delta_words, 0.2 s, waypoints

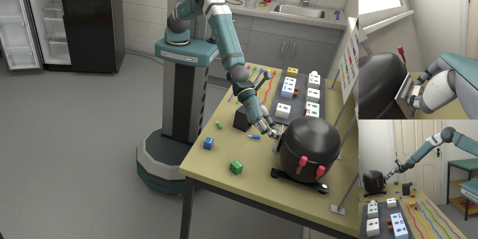R 339 525 716, 73 59 -34, -45 4 -89, 9, tips 13 29 123, 15 62 125, 7 45 63. Base. Camera 643, 3 57 82, 100 -5 0

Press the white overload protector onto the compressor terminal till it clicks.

R right 2 down 1 near 2 tipaway 0 close 9t501507499i501492498m500500500 B500500500
